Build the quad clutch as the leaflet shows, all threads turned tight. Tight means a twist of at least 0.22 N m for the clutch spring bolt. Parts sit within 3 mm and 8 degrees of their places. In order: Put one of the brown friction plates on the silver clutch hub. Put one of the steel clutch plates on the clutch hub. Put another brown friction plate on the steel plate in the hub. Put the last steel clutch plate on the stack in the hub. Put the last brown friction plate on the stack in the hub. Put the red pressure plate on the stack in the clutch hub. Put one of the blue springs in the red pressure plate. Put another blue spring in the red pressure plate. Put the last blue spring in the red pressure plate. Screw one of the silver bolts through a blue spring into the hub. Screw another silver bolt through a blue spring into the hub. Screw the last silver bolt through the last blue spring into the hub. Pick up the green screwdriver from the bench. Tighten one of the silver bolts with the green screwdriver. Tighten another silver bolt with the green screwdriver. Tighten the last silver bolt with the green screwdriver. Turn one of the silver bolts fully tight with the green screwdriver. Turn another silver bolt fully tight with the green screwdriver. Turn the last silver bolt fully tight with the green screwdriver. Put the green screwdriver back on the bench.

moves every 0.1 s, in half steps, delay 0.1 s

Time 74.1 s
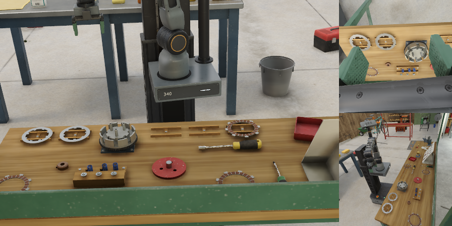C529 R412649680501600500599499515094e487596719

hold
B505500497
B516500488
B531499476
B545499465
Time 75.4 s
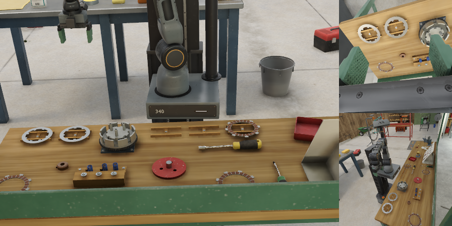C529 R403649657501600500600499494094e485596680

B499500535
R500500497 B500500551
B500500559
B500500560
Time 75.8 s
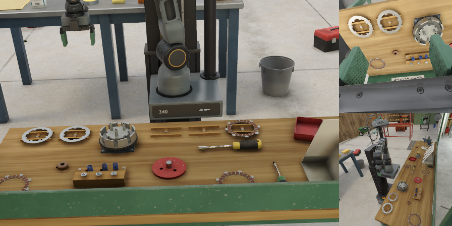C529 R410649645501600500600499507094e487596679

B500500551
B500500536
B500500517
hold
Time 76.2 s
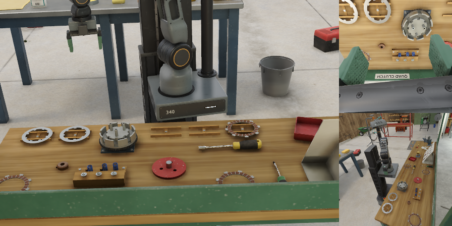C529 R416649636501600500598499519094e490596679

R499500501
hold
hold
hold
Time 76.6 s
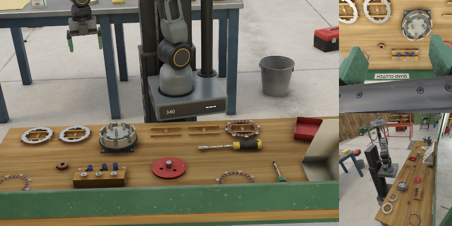C529 R416649637501600500598499518094e489596679

R514506492500496500460
R532514481500494500460
R551524467500490500460
R567530457500486500500
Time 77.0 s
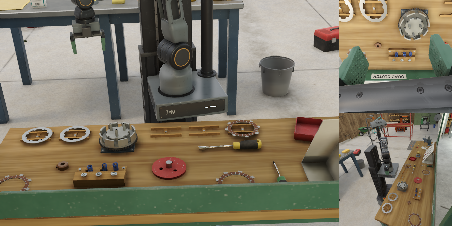C529 R422652633500600501597499522086e492596680

R580536451500482500460
R586538448499480499462
R586540445499480499500
R586540445499482499500
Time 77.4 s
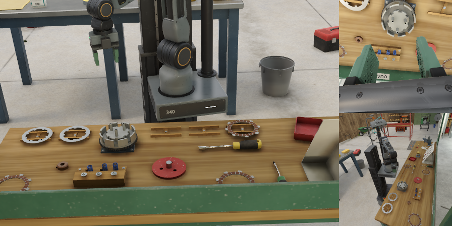C529 R440660622500600501593499536050e497595683

R589540446499482499500
R589540446499480499500
R587540444500480500500
R587540444500480500500
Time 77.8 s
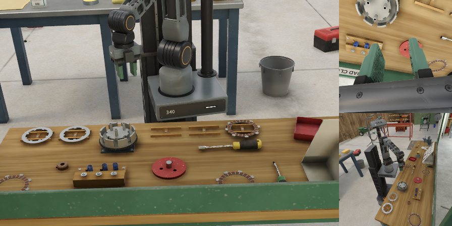C529 R457668612500600501588500547039e497595683

R587540444499482499500
R586540445499482499500
R586540445499480499500
R590542444499480499500
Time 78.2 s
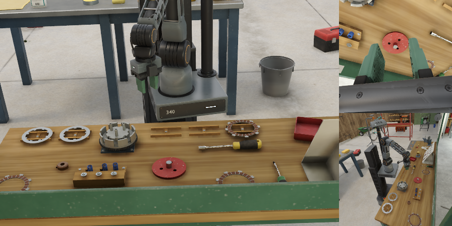C529 R478677599500600501579500561039e495596675

R587540444499482499500
R589540443499482499500
R589540443499480499500
R587540444499480499500
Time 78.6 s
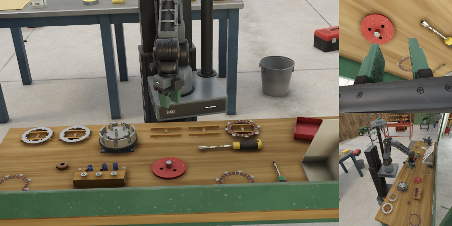C529 R497686587500600501570500571039e497598663

R587540444499480499500
R587540444499480499500
R587540444499482499500
R589542443500482500500
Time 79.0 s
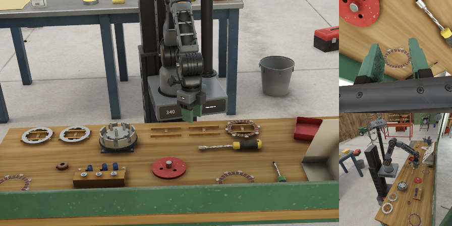C529 R515695576500600500559500581039e502603649

R589542443500480500500
R589540443499480499500
R589542443499480499500
R584546447499482499500
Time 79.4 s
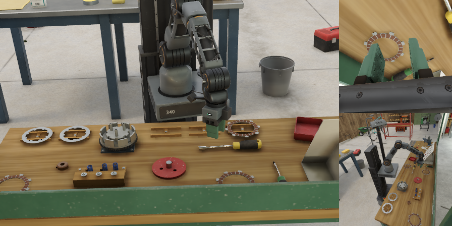C529 R534703564500600500547500588039e512613635

R576562452499482499500
R564576457499480499500
R544582468500484500500
R525578480500488500500
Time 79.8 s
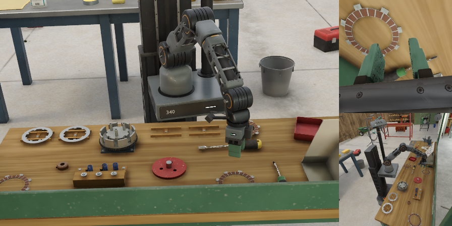C529 R548718556500600501535500594039e520627624

R510562491499492499500
R502542496
R499522499499498499500
hold
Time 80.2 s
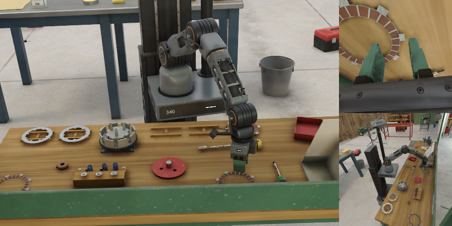C529 R549728555500600500531500595039e522632621

hold
hold
R499512501
R497522506501500501500
R497526506
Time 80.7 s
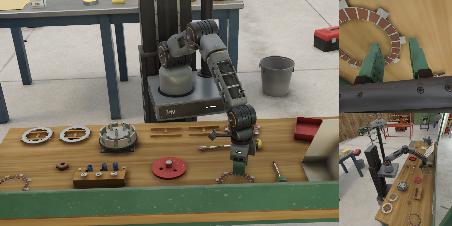C529 R549731555500600500531500595039e522633620

R500520503
R499516501
R500514500
R500508500
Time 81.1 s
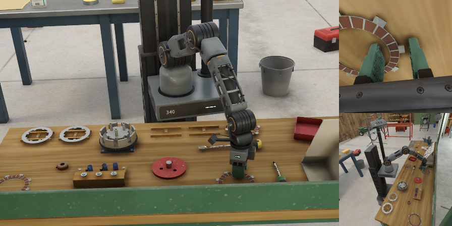C529 R549734556500600501531499595039e522635619

hold
R500500500500500500461
hold
hold
hold
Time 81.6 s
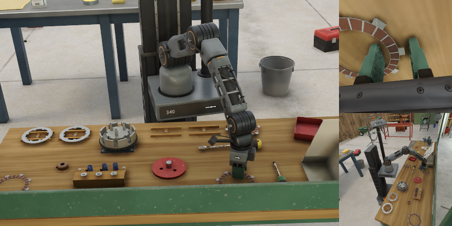C529 R549735556500600501531499595032e522635619

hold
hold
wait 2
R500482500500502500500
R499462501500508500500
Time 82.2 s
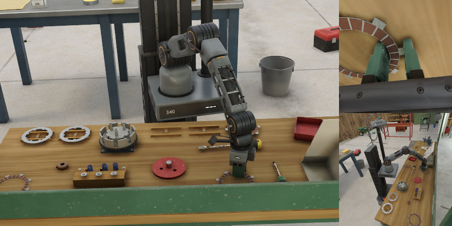C529 R549735556500600501531499595025e522635620

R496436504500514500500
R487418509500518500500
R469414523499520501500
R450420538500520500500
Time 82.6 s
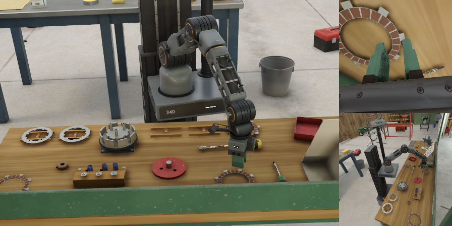C529 R547720557500600500541500591015e519624626

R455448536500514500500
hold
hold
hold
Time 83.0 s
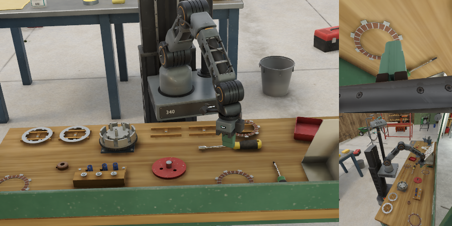C529 R540711563500600500548501587000e515618631

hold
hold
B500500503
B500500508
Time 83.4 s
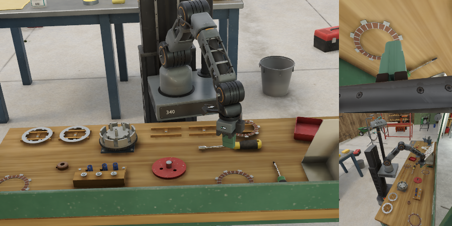C529 R540711562500600500548500588000e515618631

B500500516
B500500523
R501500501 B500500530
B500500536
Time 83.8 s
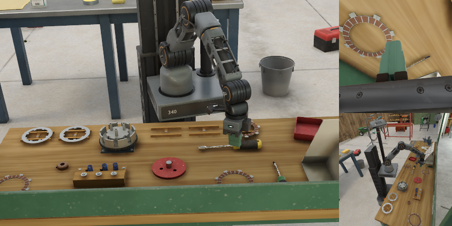C529 R549711566500600500543500590000e519618633

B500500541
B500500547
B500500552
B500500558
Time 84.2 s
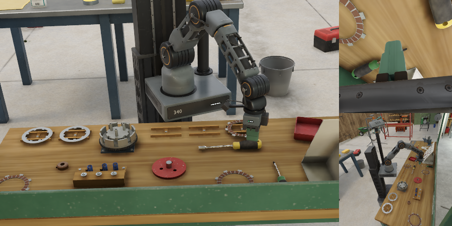C529 R566711575500600500530500595000e528618637

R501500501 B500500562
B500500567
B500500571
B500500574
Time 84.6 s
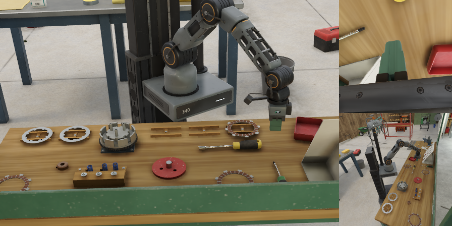C529 R589711591500600500510500599000e539618645

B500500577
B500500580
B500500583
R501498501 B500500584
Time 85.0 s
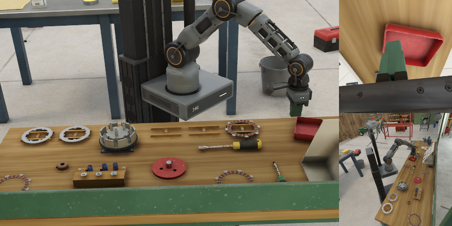C529 R611711617500600500487500599000e550618657

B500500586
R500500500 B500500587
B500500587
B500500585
